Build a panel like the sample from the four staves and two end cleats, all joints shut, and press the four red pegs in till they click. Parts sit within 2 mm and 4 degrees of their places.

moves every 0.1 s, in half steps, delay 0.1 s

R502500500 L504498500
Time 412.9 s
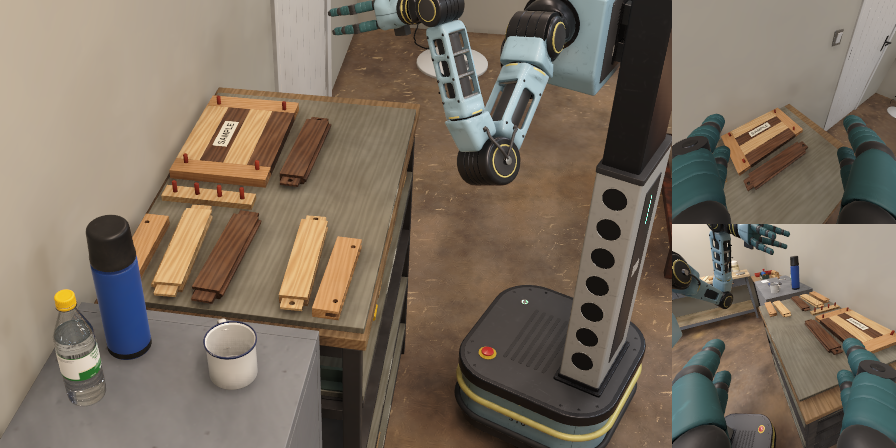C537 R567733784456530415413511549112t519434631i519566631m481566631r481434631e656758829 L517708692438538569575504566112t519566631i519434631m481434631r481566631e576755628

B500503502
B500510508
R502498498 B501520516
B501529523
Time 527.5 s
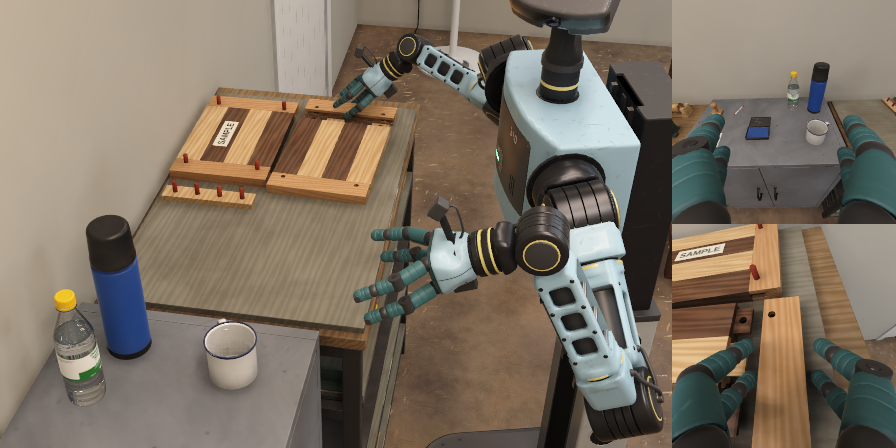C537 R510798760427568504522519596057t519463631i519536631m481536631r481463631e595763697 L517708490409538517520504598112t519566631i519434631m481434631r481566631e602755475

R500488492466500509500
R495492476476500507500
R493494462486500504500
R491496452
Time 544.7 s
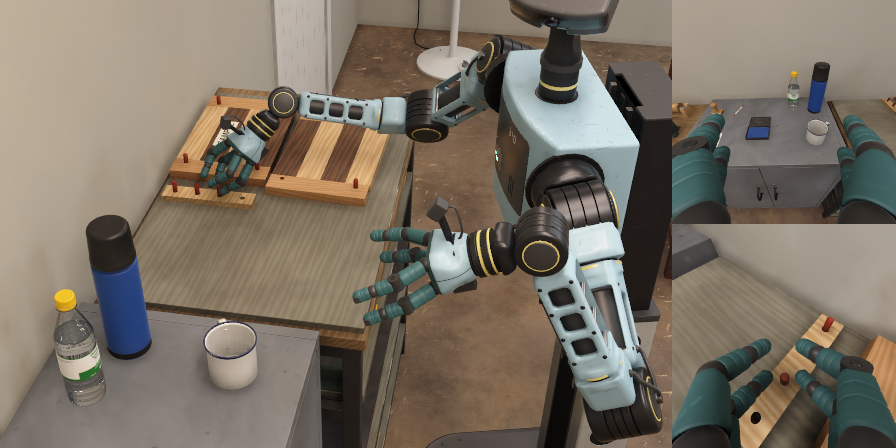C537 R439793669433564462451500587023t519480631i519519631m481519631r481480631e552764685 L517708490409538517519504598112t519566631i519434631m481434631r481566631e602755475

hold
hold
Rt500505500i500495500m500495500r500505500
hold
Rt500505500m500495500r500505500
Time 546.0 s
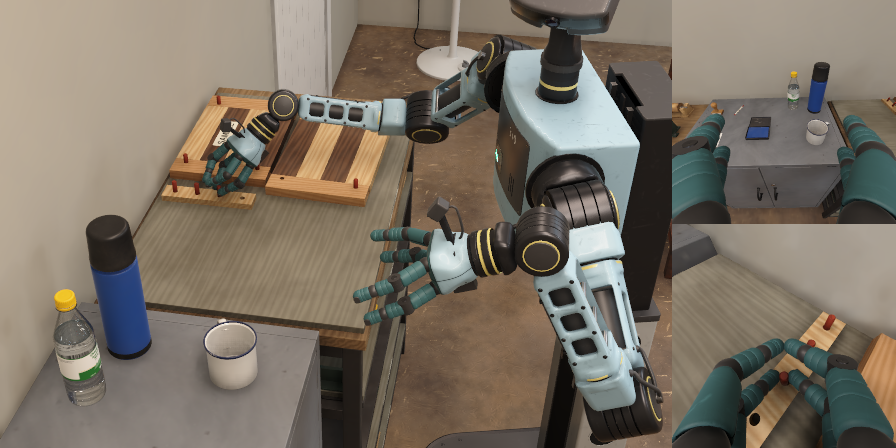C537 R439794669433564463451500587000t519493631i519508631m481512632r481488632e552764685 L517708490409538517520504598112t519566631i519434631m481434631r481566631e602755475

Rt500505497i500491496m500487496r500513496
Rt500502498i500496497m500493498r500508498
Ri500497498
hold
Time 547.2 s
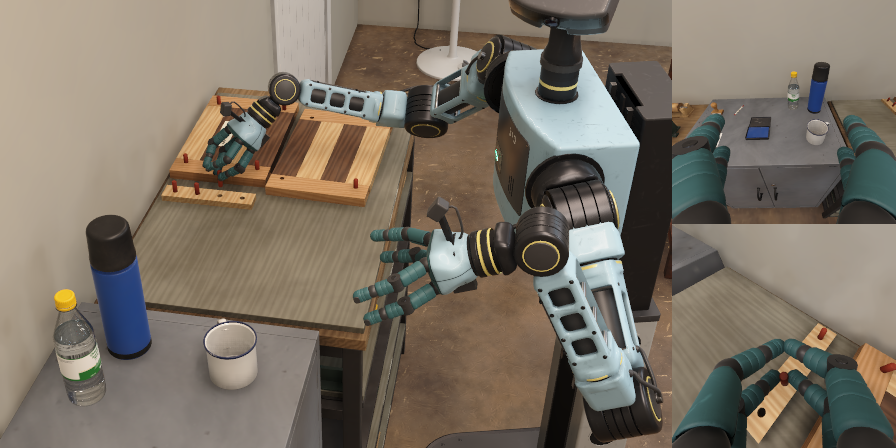C537 R440783669434564462450500587000t519494631i519507630m481511631r481489632e552762687 L517708490409538517520504598112t519566631i519434631m481434631r481566631e602755475

R593486534500470500500
R609494539500466500500
R615498541500462500500
R607502537500464500500
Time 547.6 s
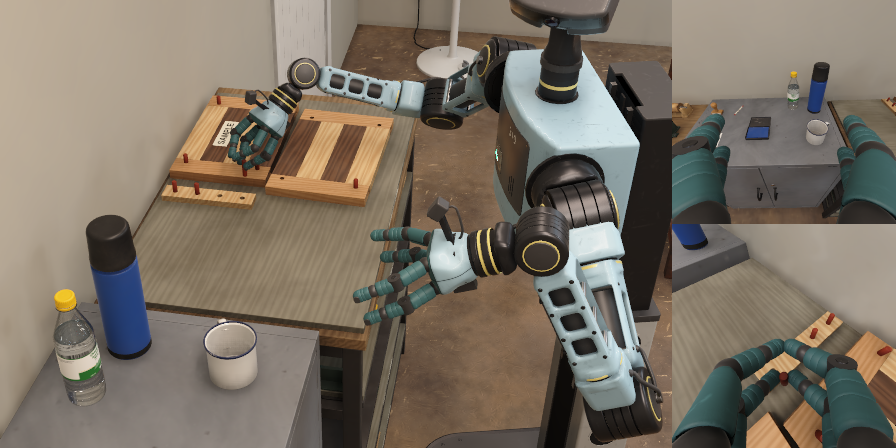C537 R455781674440564452437499578000t519494631i519507630m481511631r481489632e561761694 L517708490409538517520504598112t519566631i519434631m481434631r481566631e602755475

R591508532498470500500
R565520520498478500500
R540530513
R520526505
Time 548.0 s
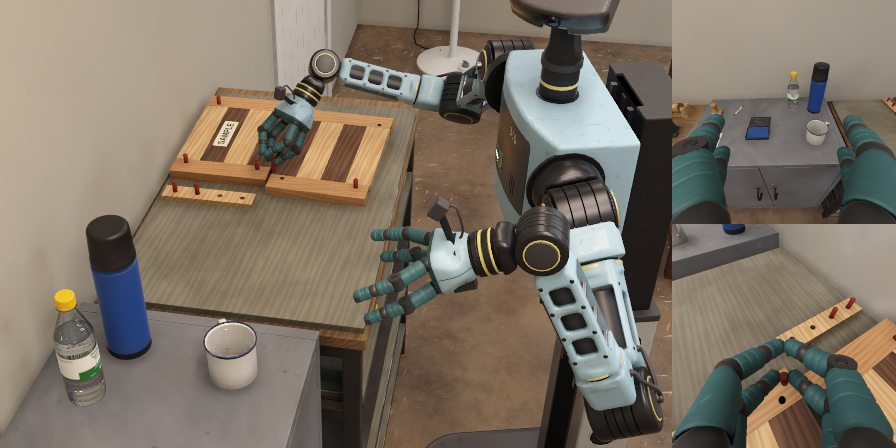C537 R470783679448564443425499567000t519494631i519507630m481511631r481489632e572761698 L517708490409538517520504598112t519566631i519434631m481434631r481566631e602755475

hold
hold
hold
hold
R508504508500498498500
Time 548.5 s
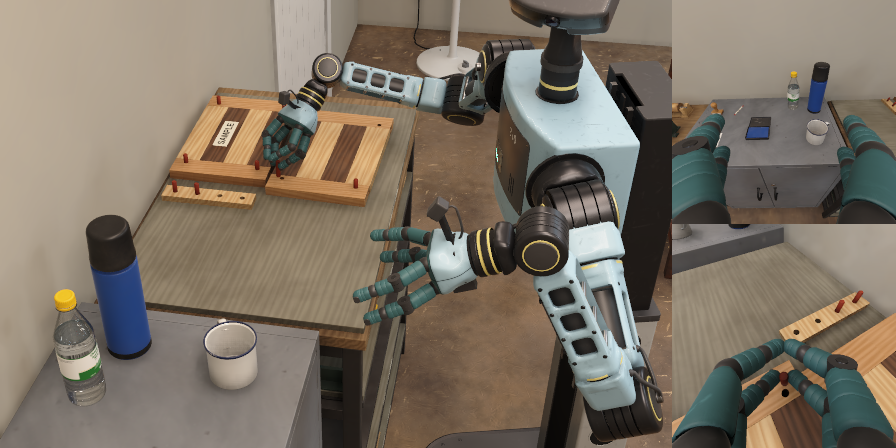C537 R471785679449564442425500566000t519494631i519507630m481511631r481489632e573762698 L517708490409538517520504598112t519566631i519434631m481434631r481566631e602755475

R512508514t500501499
R512512516502498498500
R510514510
R506516506t500502500
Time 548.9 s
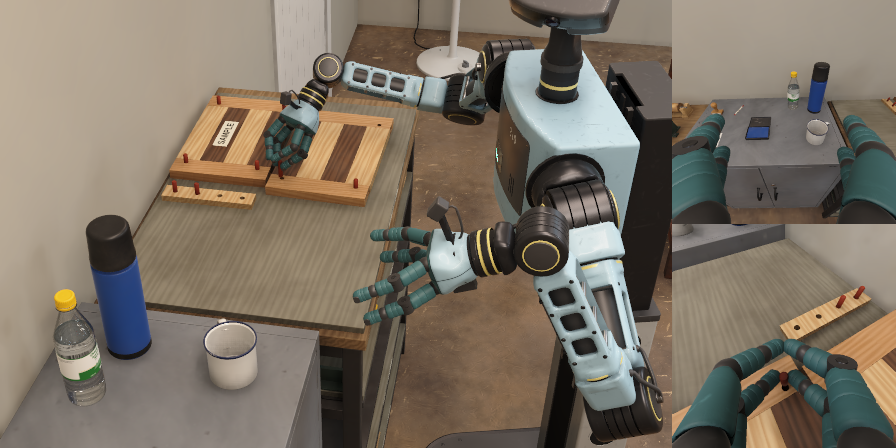C537 R472787681450564442424500565000t519493630i519507630m481511631r481489632e574761698 L517708490409538517520504598112t519566631i519434631m481434631r481566631e602755475

R502520502
R502524500
R502524500t500502499
R502518500
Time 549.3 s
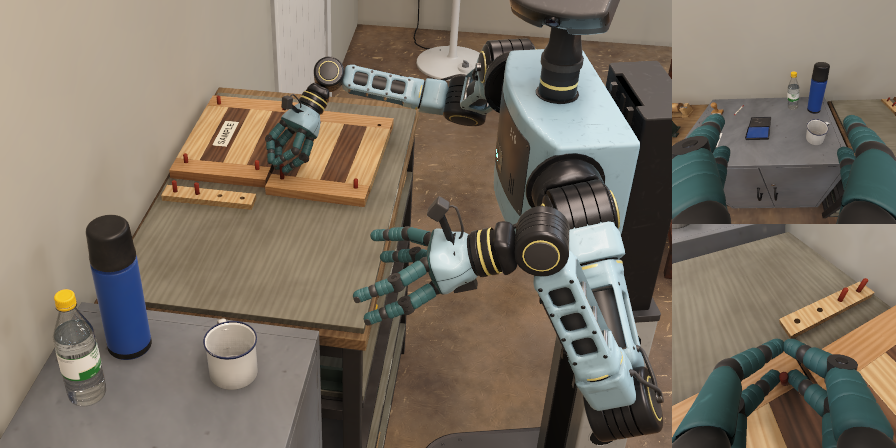C537 R472790681450565442424500565000t519494631i519507630m481511631r481489632e574762697 L517708490409538517520504598112t519566631i519434631m481434631r481566631e602755475

hold
Rt500502499
R502500500
hold
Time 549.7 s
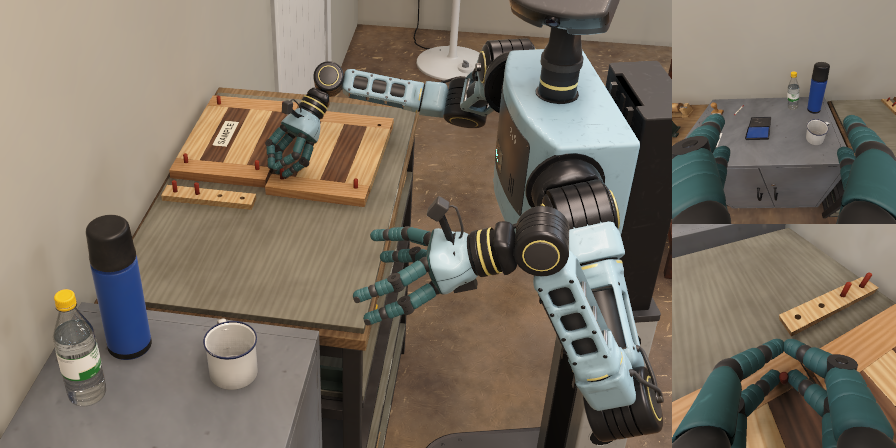C537 R472792681450565442424500565000t519494631i519507630m481511631r481489632e574763697 L517708490409538517520504598112t519566631i519434631m481434631r481566631e602755475

hold
Rt500501499i500498499m500495498r500505498
Rt500495500i500504500m500500499r500500499
Rt500489501i500510501m500506500r500494500
Rt500488501i500512501m500508500r500492500
Rm500508500r500492500
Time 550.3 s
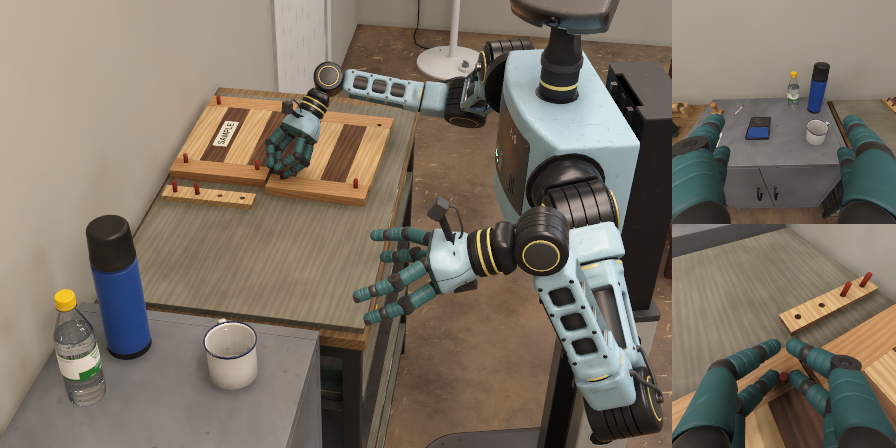C537 R472792681450565442424500565009t519487631i519512631m481513631r481486631e574763697 L517708490409538517520504598112t519566631i519434631m481434631r481566631e602755475

Rm500505500r500495500
hold
hold
hold
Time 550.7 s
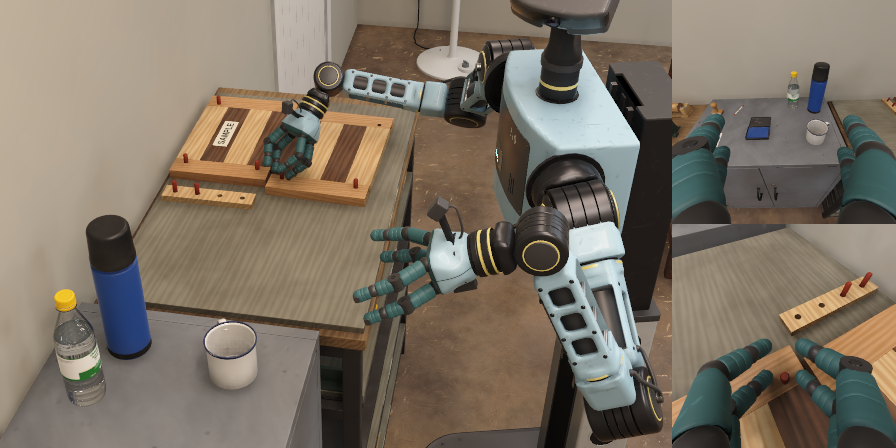C537 R472792681450565442424500565023t519481631i519519631m481520631r481480632e574763697 L517708490409538517520504598112t519566631i519434631m481434631r481566631e602755475

hold
R502482500
R502466502498500500500
R498462504494500504500
R496470508490500508500
R492482514482500516500
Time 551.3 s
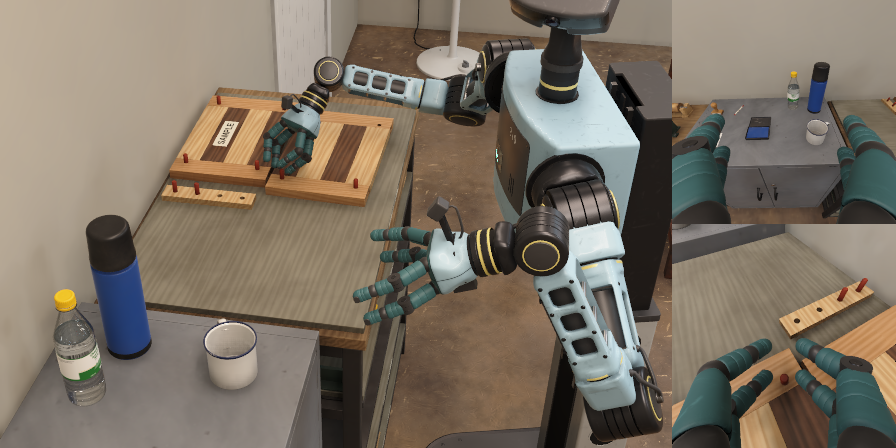C537 R472788682450564442424500565023t519481631i519519631m481520631r481480632e574762698 L517708490409538517520504598112t519566631i519434631m481434631r481566631e602755475

R488494518479500521500
R488500518478500519500
R490506516482500516500
R494514510488500510500
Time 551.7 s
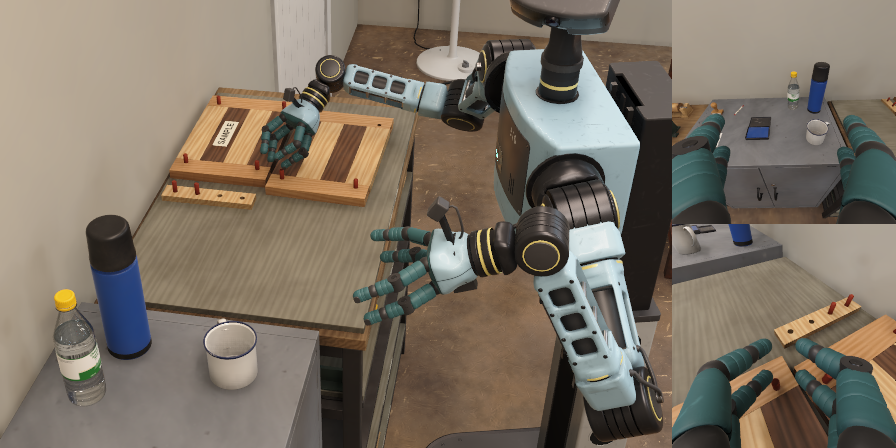C537 R470786684445553435424500565023t519481631i519519631m481520631r481480632e573764695 L517708490409538517520504598112t519566631i519434631m481434631r481566631e602755475

R498526504
R502530502
R502528500
R502524500
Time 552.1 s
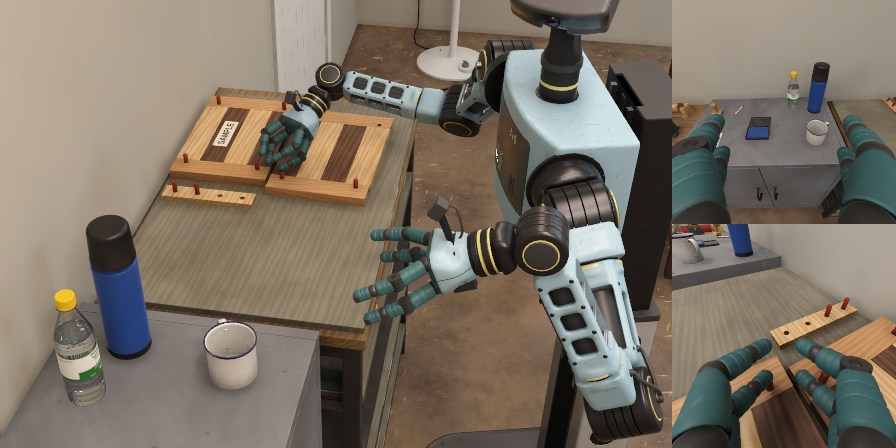C537 R469789685443546433424500565023t519481631i519519631m481520631r481481631e571765693 L517708490409538517519504598112t519566631i519434631m481434631r481566631e602755475

Rr500499500
hold
Rr500497501
hold
Rr500497502
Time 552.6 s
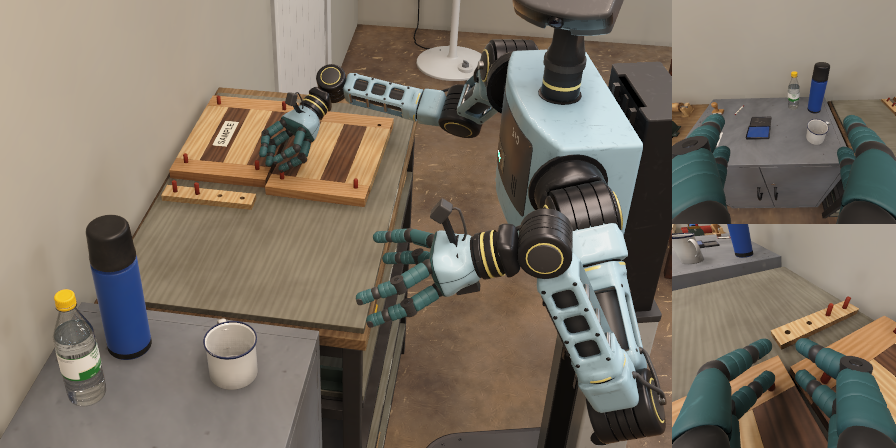C537 R470789685443546432424501565023t519481631i519519631m481520631r481482630e571766693 L518708490409537517519503598112t519566631i519434631m481434631r481566631e602755475

R500508502r500496503
R500486502
R494466500502502500500
R482448496502504500500r500496502
R462448487506510498500r500499500
